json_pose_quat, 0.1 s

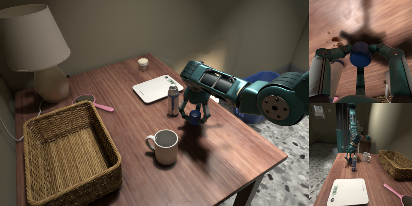R 437 -350 51, 0 0 -100, 16 99 0, 40, tips 0 -28 152, 25 14 152, -25 14 152. Camera 394 266 604, 25 -74 -62, -96 -27 -6
{"arm": {"position": [0.437, -0.350, 0.051], "rotation": [0.001, 0.082, 0.997, 0.000], "gripper": 0.040, "thumb": [0.000, -0.028, 0.152], "index": [0.025, 0.014, 0.152], "middle": [-0.025, 0.014, 0.152]}}

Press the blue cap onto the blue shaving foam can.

{"arm": {"position": [0.448, -0.356, 0.095], "rotation": [0.001, 0.056, 0.998, 0.000], "gripper": 0.025, "thumb": [0.000, -0.006, 0.142], "index": [-0.003, -0.002, 0.136], "middle": [0.002, -0.001, 0.137]}}
